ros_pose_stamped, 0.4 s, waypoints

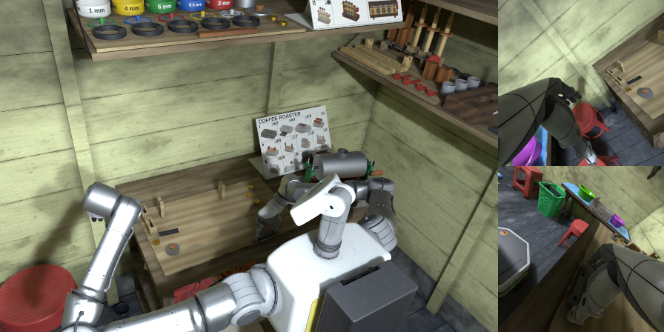R 504 -135 25, 0 0 -100, -5 100 0, 60, tips 10 -1 134, 16 103 136, 7 47 80, -11 44 71. L 483 470 321, 0 0 -100, -100 0 0, 104, tips 9 10 133, 25 -112 135, 7 -113 135, -11 -113 131. Base. Camera -462 582 1202, 69 -43 -58, -49 -87 7
right_pose: {position: {x: 0.5044, y: -0.1354, z: 0.0246}, orientation: {x: 0.024, y: -1.000, z: 0.000, w: 0.000}}
right_gripper: {position: 0.0598}
right_thumb: {thumb_x: 0.0101, thumb_y: -0.0010, thumb_z: 0.1339}
right_index: {index_x: 0.0160, index_y: 0.1033, index_z: 0.1357}
right_middle: {middle_x: 0.0066, middle_y: 0.0469, middle_z: 0.0802}
right_ring: {ring_x: -0.0106, ring_y: 0.0436, ring_z: 0.0712}
left_pose: {position: {x: 0.4832, y: 0.4702, z: 0.3210}, orientation: {x: 0.707, y: -0.707, z: 0.000, w: 0.001}}
left_gripper: {position: 0.1037}
left_thumb: {thumb_x: 0.0088, thumb_y: 0.0099, thumb_z: 0.1331}
left_index: {index_x: 0.0249, index_y: -0.1125, index_z: 0.1348}
left_middle: {middle_x: 0.0065, middle_y: -0.1125, middle_z: 0.1353}
left_ring: {ring_x: -0.0113, ring_y: -0.1132, ring_z: 0.1313}
base: {forward: 0.0000, left: 0.0000, turn_left: 0.000}

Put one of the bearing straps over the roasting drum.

right_pose: {position: {x: 0.5045, y: -0.1355, z: 0.0249}, orientation: {x: 0.018, y: -1.000, z: 0.000, w: -0.001}}
right_gripper: {position: 0.0477}
right_thumb: {thumb_x: 0.0117, thumb_y: 0.0067, thumb_z: 0.1339}
right_index: {index_x: 0.0160, index_y: 0.0966, index_z: 0.1357}
right_middle: {middle_x: 0.0066, middle_y: 0.0469, middle_z: 0.0803}
right_ring: {ring_x: -0.0106, ring_y: 0.0436, ring_z: 0.0713}
left_pose: {position: {x: 0.4838, y: 0.4693, z: 0.3210}, orientation: {x: 0.707, y: -0.707, z: 0.000, w: 0.000}}
base: {forward: -0.0006, left: -0.0004, turn_left: 0.000}
